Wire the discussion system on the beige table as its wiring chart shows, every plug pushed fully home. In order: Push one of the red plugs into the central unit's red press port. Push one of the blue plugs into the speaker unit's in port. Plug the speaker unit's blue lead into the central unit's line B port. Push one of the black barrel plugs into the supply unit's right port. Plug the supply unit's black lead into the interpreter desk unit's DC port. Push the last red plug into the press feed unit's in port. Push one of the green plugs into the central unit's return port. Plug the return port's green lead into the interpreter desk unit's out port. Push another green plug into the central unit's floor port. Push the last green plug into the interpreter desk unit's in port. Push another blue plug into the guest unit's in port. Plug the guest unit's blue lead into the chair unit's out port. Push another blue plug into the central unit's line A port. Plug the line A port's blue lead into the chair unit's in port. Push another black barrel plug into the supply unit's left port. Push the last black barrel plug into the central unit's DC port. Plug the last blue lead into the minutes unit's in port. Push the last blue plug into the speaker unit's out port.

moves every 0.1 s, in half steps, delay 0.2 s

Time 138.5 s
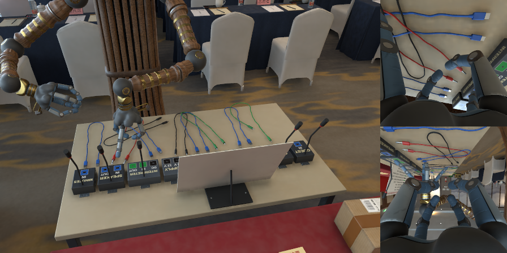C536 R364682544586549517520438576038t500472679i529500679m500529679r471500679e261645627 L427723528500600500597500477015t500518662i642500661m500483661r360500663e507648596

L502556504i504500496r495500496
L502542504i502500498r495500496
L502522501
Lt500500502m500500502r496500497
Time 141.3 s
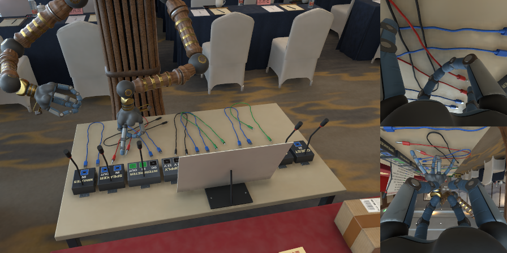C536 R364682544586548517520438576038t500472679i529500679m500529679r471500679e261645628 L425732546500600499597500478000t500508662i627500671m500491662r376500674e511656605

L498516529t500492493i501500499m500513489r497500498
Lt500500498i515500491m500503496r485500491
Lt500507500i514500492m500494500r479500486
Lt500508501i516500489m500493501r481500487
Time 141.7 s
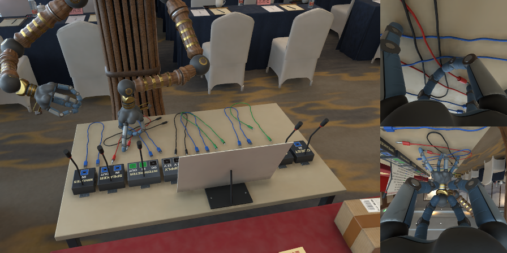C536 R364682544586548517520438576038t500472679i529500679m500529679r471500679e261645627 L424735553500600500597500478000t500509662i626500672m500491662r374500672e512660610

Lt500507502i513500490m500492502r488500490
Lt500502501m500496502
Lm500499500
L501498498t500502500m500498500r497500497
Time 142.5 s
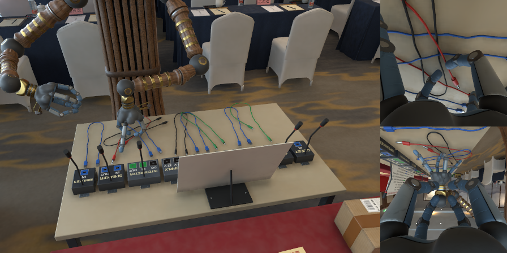C536 R364682544586549517520438576038t500472679i529500679m500529679r471500679e261645627 L424731549500600500598500479022t500521663i646500658m500480663r360500663e510658607

L490470436500490500500r497500498
L490474436499492502500
L494482459497496500500r495500496
L500492487r494500495e494488488
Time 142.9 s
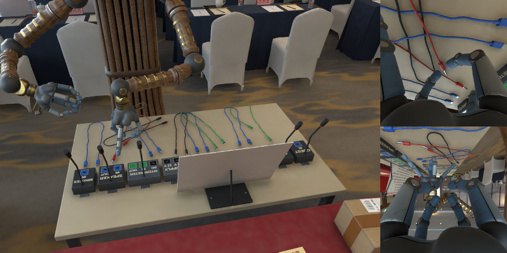C536 R364682544586548517520438576038t500472679i529500679m500529679r471500679e261645627 L421726537500600501599500484023t500522663i646500658m500478663r360500663e505654600

L502498501e501494496
hold
L500500503
L495514503500512500500
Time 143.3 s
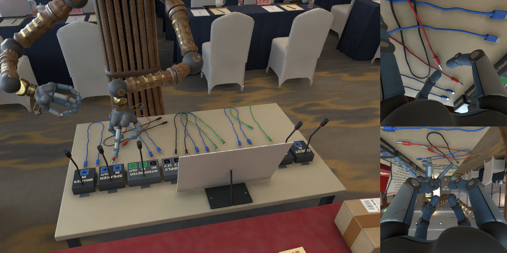C536 R365682544586549517520438576038t500472679i529500679m500529679r471500679e261645627 L421724533500600500599500485024t500522663i646500658m500478663r354500658e503651597

L486530504500528500500
L482536504499534502500
L482536504499534502500
L485534503500532500500
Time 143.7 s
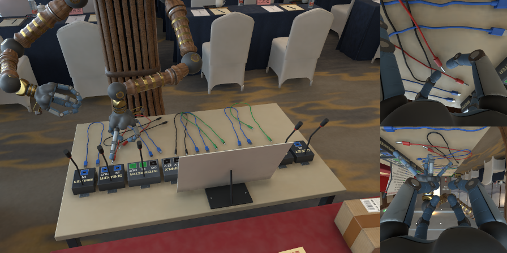C536 R364682544586548517520438576038t500472679i529500679m500529679r471500679e261645627 L418729533500600500596500472023t500522663i646500658m500478663r354500658e502651596

L486532504500530500500
L492530504499518502500
L495528503
L500518503
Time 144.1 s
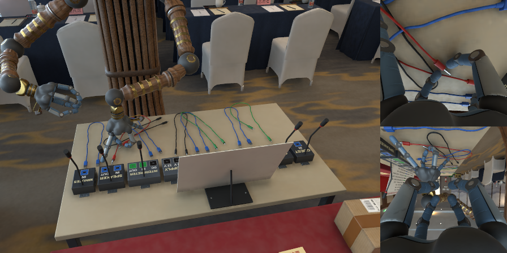C536 R364682544586548517520438576038t500472679i529500679m500529679r471500679e261645627 L414737533500600501586500450023t500522663i646500658m501479662r354500658e497652595

Lt500496501m499498502
Lt500497501
Lt500497501
Lt500497502m499497502
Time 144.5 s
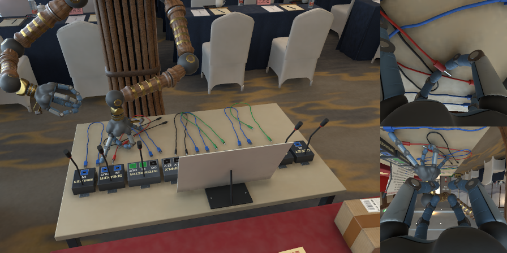C536 R364682544586548517520438576038t500472679i529500679m500529679r471500679e261645627 L414738533499600500586501450018t500517661i646500658m501480660r354500658e497652595

hold
Lt500498502
Lt500498502m499497503
Lt500498502m499496503
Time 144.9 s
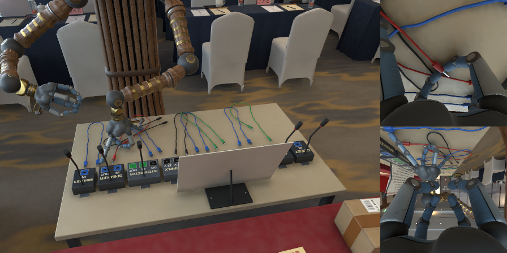C536 R364682544586548517520438576038t500472679i529500679m500529679r471500679e261645627 L414738533499600500586501450014t500513661i646500658m501479660r354500658e497652595

Lt500498502
Lt500498498i499500501m499505498r502500501
Lt500492493i495500504m499515491r505500504
Lt500487488i491500507m499523484r508500506
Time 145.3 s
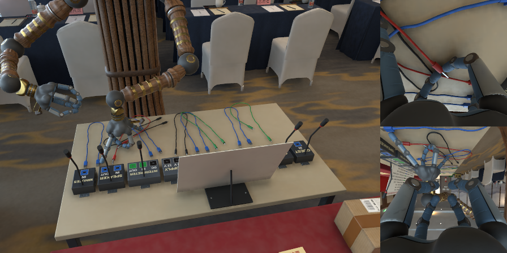C536 R364682544586548517520438576038t500472679i529500679m500529679r471500679e261645627 L414738533499600500586501450011t500510660i646500658m501479659r355500658e497652595

L503504502t500488490i492500506m499521486r508500506
L503490502i492500506r508500506
L505478504498498499500i492500506r508500506e506488492
L506470505499492502500t500492495i492500506m499514490r508500506
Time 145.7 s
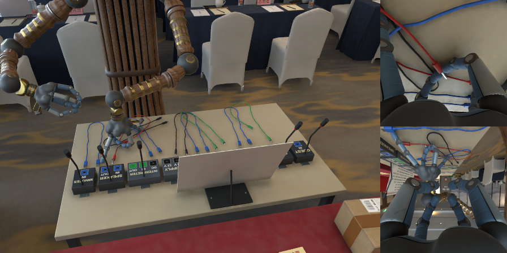C536 R364682544586548517520438576038t500472679i529500679m500529679r471500679e261645627 L414738534499600501586501450000t500505656i639500663m501486656r361500663e497652595

L508470509499482504500t500493497i492500505m499511493r508500505
L509474515499474507500t500496498i492500505m499508495r508500505
L510476513499468507500t500498499i493500504m499506497r508500505
L510478513501466508500t500496498m499508495r504500503
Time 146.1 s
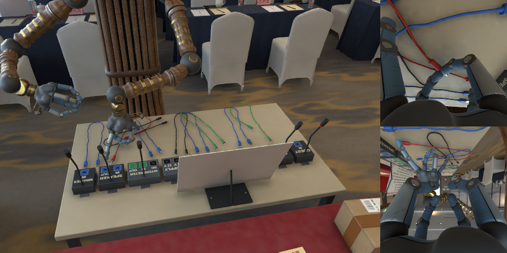C536 R364682544586548517520438576038t500472679i529500679m500529679r471500679e261645627 L415732535496600499592503461000t500505658i629500670m501486658r371500670e502652597

L512480514501466508500t500495497i499500501m499509494r501500501
L512480514501466508500t500494496m499510493
L512480514503466510500t500493495m499511492
L512478514503468510500i499500500m499512492
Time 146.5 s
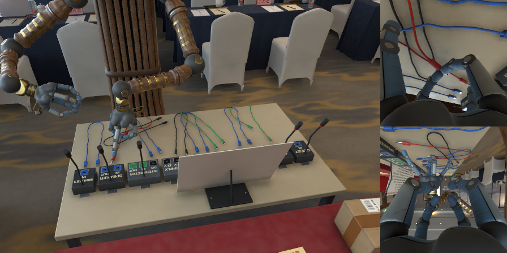C536 R364682544586548517520438576038t500472679i529500679m500529679r471500679e261645627 L417727538490599498599509487000t500505659i626500672m501486659r375500673e506657604

L512480514503468510500t500492494m499513490r501500500e515516527
L512480514504468511500i499500500m499514489e513516526
L512480514504468511500t500491493i499500501m499515489r502500501
L512480514505466509500t500490492i498500501m499516488
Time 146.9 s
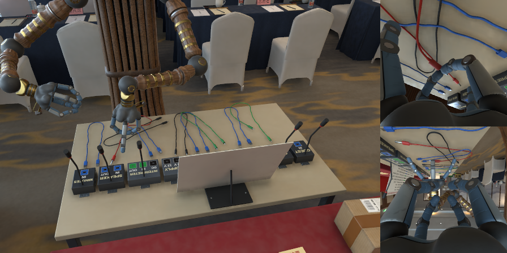C536 R364682544586548517520438576038t500472679i529500679m500529679r471500679e261645627 L419723540484599497598516509000t500504659i625500673m501486659r376500673e509661609

L512480514505466509500i497500501m499517487r502500501
L512480514507468511500t500489491i497500501m499518486r502500501
L512480514507470511500
L512480514507468511500t500488490i498500501m499519484r502500501
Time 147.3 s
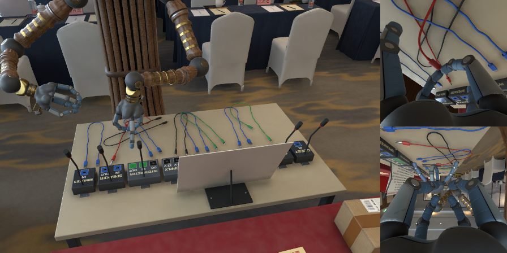C536 R364682544586548517520438576038t500472679i529500679m500529679r471500679e261645627 L421718543476597495589524538000t500504660i621500674m501486660r378500674e512668618

L512480514507468511500t500488489m499520483r503500502
L512480514507468511500t500488488i497500502m499520482r503500502
L512478514510468510500t500487488m499521481r503500501e499516524
L512480514510470510500i497500502r503500501e498514522
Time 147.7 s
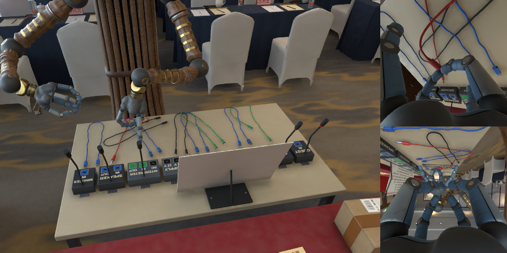C536 R364682544586548517520438576038t500472679i529500679m500529679r471500679e261645627 L423714545470595494577528557000t500504660i620500675m501486660r380500675e512672624

L512480514510470510500e495518526
L512480514511468511500e490518528
L510480513511470511500
L512480514511470511500
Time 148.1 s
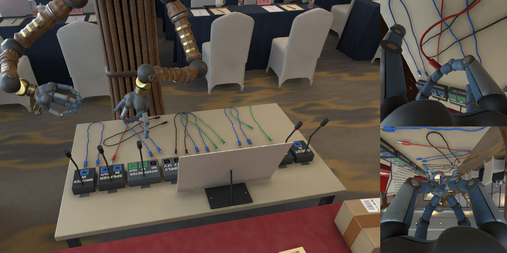C536 R364682544586548517520438576038t500472679i529500679m500529679r471500679e261645627 L426709548463593493555528579000t500504660i617500677m501486660r383500676e510677633

L512480514511470511500
L510480516511470511500i499500500r502500501
R518500506501500496500 L512480514513470513500
R550506511501500488500 L512480514514470511500
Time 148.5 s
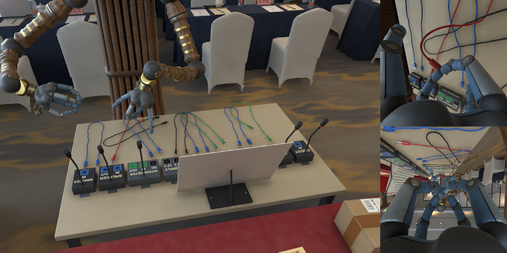C536 R364682544586548517520438576038t500472679i529500679m500529679r471500679e261645627 L428705551457590491532524591000t500504660i616500677m501486660r383500676e507682640

R574510515504500482500e537548496 L512480514514472511500
R583512517503500480500e539550495 L512480514514472511500
R583510517503500480500e544550499 L512480514516472512500
R582510516503502480500e548552500 L512480514516472512500
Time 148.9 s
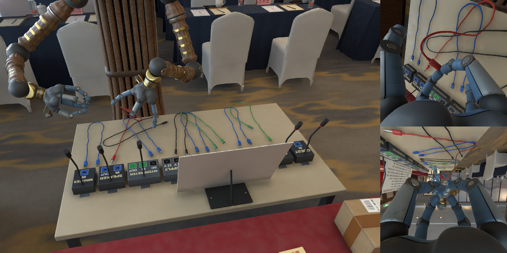C536 R379684547591537519512434575038t500472679i529500679m500529679r471500679e268654627 L430700554451587490509516598000t500504660i616500677m501486660r385500677e503686645

R582510516502502481500e550552501 L512480514516472512500
R580512518504500482500e553552501 L509480515516472512500
R582512519505500481500e557550502 L509484512513478510500
R583510517503502480500e559548503 L505492507506490505500
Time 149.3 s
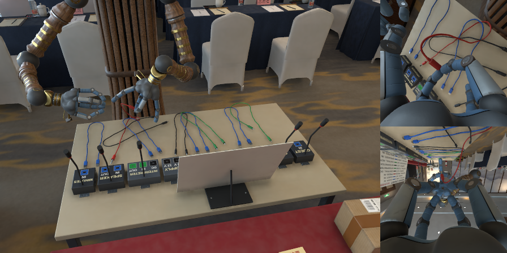C536 R395686549595525519503432573038t500472679i529500679m500529679r471500679e276663627 L432696556446583489488505599000t500504660i616500677m501486660r385500677e500688649

R566508514502502484500
R531504509
R508500503
hold
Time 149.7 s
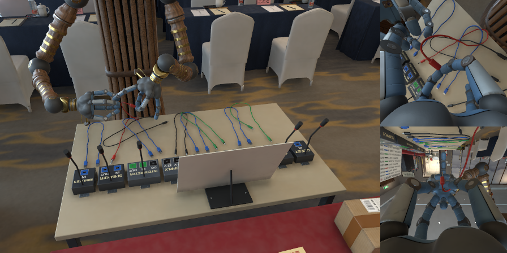C536 R410688552597512519494430571038t500472679i529500679m500529679r471500679e288674628 L432695557444582489481500598000t500504660i616500677m501486660r385500677e498689651

hold
R500498503
R503500502 Lm500522480
R520506503 Lt500486487m500523479
R538514504
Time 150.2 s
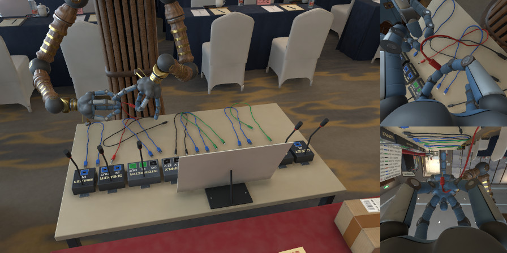C536 R410688552597512519495430571038t500472679i529500679m500529679r471500679e288674629 L432695557444582489481500598000t500504660i616500677m501486660r385500677e498689651

R543514506e521510486
R542506508e517506485
R538498507e514504488
R531494506e513504490
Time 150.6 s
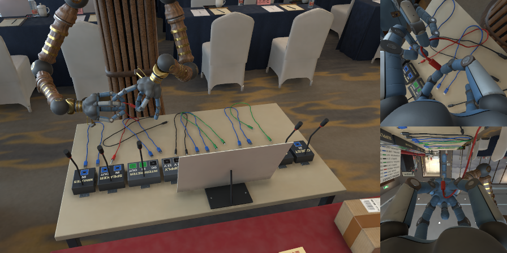C536 R418690553597512520494430571038t500472679i529500679m500529679r471500679e292676626 L432695557444582489481500598000t500504660i616500677m501486660r385500677e498689651

R525494507e512504491
R522494507e511504493
R516496505e507502495
hold
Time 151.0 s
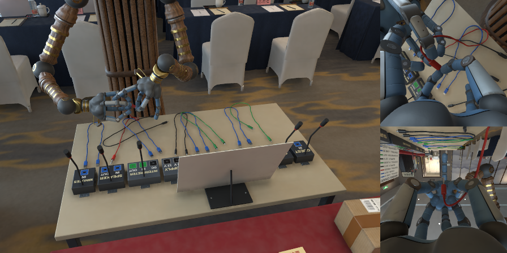C536 R424690554597512519495430571038t500472679i529500679m500529679r471500679e295676625 L432695557444582489481500598000t500504660i616500677m501486660r385500677e498689651

R500498503
Rt500502500i498500500m500497500r502500500
Rt500504500i495500500m500494500r505500500
Rt500504500r505500500
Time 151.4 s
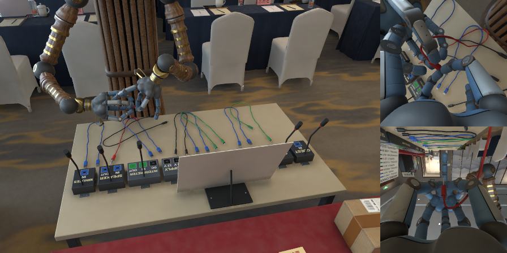C536 R425689554597512519495430571038t500472679i529500679m500529679r471500679e295676625 L432695557444582489481500598000t500504660i616500677m501486660r385500677e498689651

Rt500504501i495500500m500494500r505500500
Rt500504501i495500500m500494500r506500500
Rt500505500i495500500m500494500r506500500
Rt500506499i494500499m500494499r506500499
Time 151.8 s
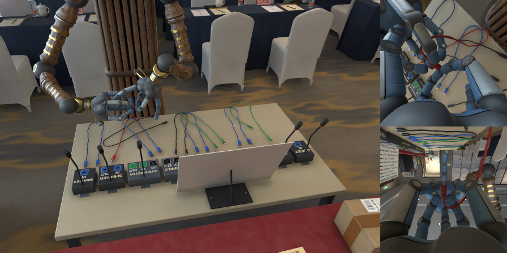C536 R425689554597512519495430571026t500477679i524500679m500522679r476500679e295676625 L432695557444582489481500598000t500504660i616500677m501486660r385500677e498689651

Rt500506499i494500499m500493499r506500499
Rt500505500i495500500m500498499r505500500
Rt500505500i496500500r500500499
Rt500499500i495500500m500500499r499500499
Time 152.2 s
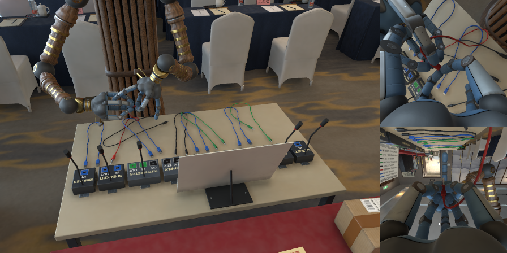C536 R425689554597512519495430571014t500484679i517500679m500517680r482500679e295676625 L432695557444582489481500598000t500504660i616500677m501486660r385500677e498689651

Rt500510494i486500492m500482491r516500491
Rt500519488i474500482m500469481r530500482
Rt500521487i471500479m500467479r533500480
Ri472500480m500468479 Lt499489490m500519483
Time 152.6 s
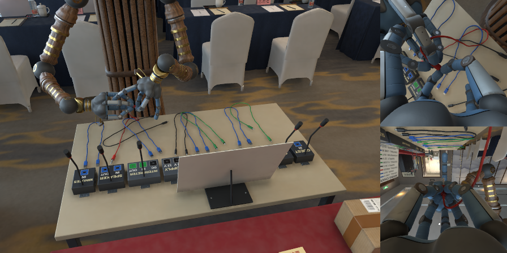C536 R425689554597512519495430571010t500486678i514500678m500516679r484500678e295676625 L432695557444582489481500598000t500504660i616500677m501486660r385500677e498689651

Lt500496496m500508494
Lt500501500m500499500
Lt500501500
Lt500502500m500498500
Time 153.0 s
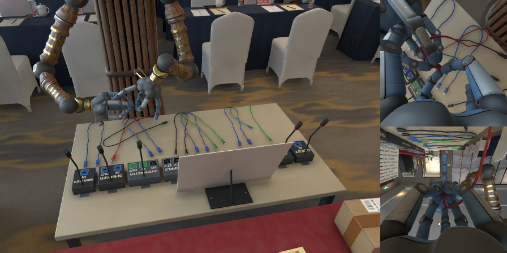C536 R425689554597512519495430571009t500486678i514500678m501515679r485499679e295676625 L432695557444582489481500598000t500504660i616500677m501486660r385500677e498689651

Lt500503500m500497500
Lt500507500i504500498m500495500r496500498
Lt500511502i516500492m499494502r484500492
Li520500488m499496502r483500491
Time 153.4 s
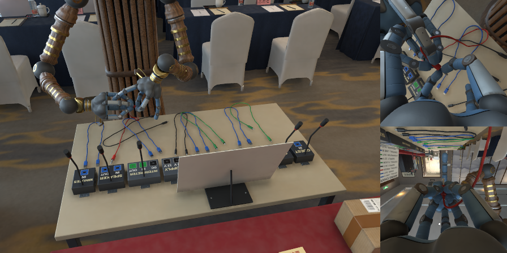C536 R425689554597512519495430571009t500486678i514500678m501515679r485499679e295676625 L432695557444582489481500598006t500508660i616500677m501482660r384500677e498689651

Li519500488m499499502r484500490
L503498502t500506501i515500489m500498501r486500490
L511486509i510500492m500500501r487500490
L519472515i506500495
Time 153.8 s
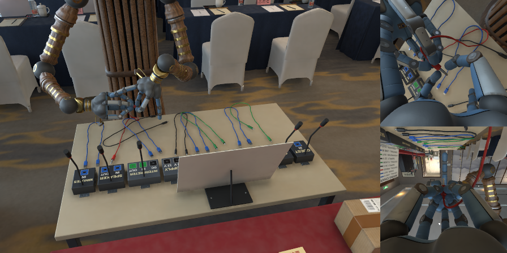C536 R425689554597512519495430571009t500486678i514500678m501515679r485499679e295676625 L432695557444582489481500598019t500517662i637500664m500479662r366500667e498689651

R502498504510508503500 L523470523r496500496e526494503
R501498506522516507500 L524474531r498500498e537492509
R499498507528520510500t500521486i470500478m499467477r532501477 L525478540e534494519
R501498506529520508500t500524484i467500475m499463473r536501474 L523480549e527498527
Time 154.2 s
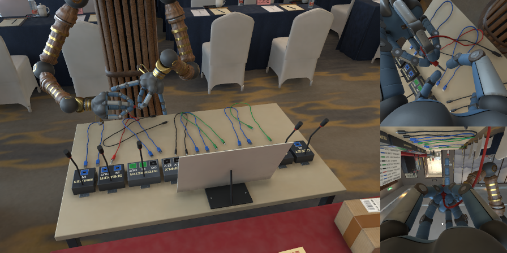C536 R426689554598513516499426567009t500486678i514500678m501515679r485499679e294676626 L436690560444582489481501598024t500522663i645500658m500479663r355500659e500689652

R499498504528520507500t500526482i464500471m499460470r539501470 L523484551e526498531
R499498504528520507500t500528480i462500469m499459467r541501468 L521486547e528496529
R499496504529522505500 L514490531e520494516
R501498506529522505500 L504496514e512496501
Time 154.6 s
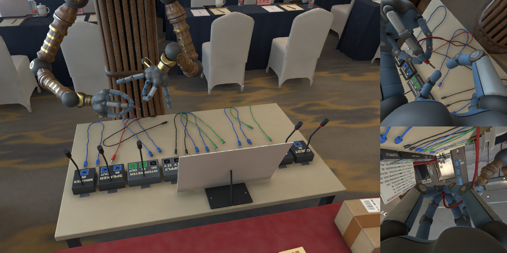C536 R425689554599517502514412545008t500487678i513500678m501515679r485499678e287673631 L442685571444582488480501598023t500522663i646500658m500479663r354500658e507688660

R501498506528522504500 Le509496495
R501498506526520503500
R500498503517512501500
R500498503
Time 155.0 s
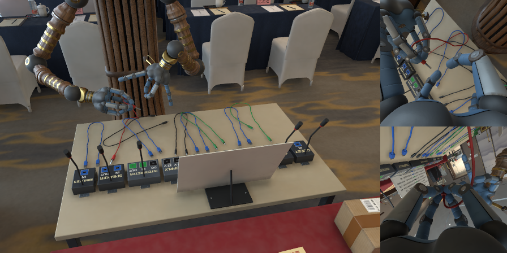C536 R425689555597521490522405522008t500487678i513499678m501515679r485499678e281669633 L443685573444582489481500598023t500522663i646500658m500479663r354500658e508688661

Rt500523484i467501475m499464474r535501474
Rt500520487i472501480m499469479r530501479
hold
hold
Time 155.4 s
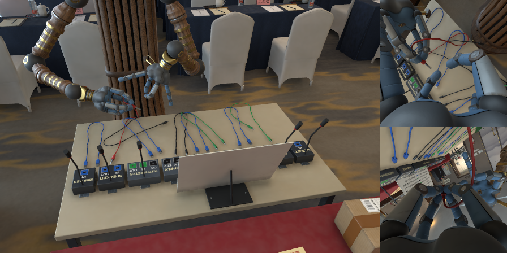C536 R425689555597521489523404519009t500486678i514500678m501515679r485499678e280669633 L443685573444582489481500598023t500522663i646500658m500479663r354500658e508688661

hold
R500500500
hold
hold
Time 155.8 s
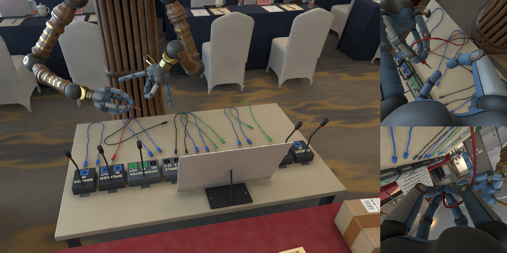C536 R425689555597521489523404519009t500486678i514500678m501515679r485499679e280669633 L443685573444582489481500598023t500522663i646500658m500479663r354500658e508688661

hold
hold
hold
hold
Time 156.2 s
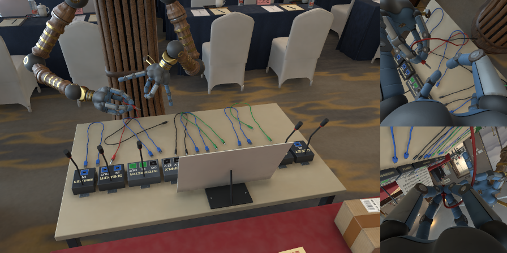C536 R425689554597521489523404519009t500486678i514500678m501515679r485499679e280669633 L443685573444582489481500598023t500522663i646500658m500479663r354500658e508688661

hold
hold
hold
hold
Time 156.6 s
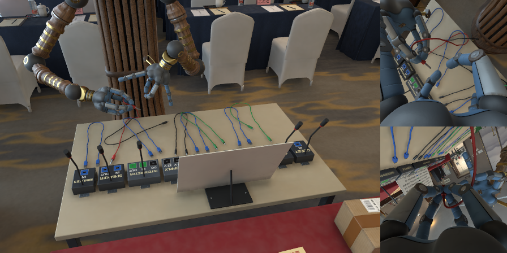C536 R425689554597521489523404519009t500486678i514500678m501515679r485499679e280669633 L443685573444582489481500598023t500522663i646500658m500479663r354500658e508688661

hold
hold
hold
B500503500
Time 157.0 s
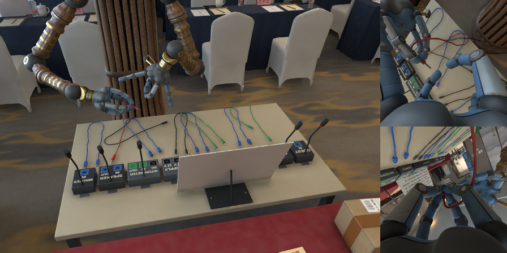C536 R425689554597521489523404519009t500486678i514500678m501515679r485499679e280669633 L443685573444582489481500598023t500522663i646500658m500479663r354500658e508688661

B501512500
B501523500
B501533500
B502543500
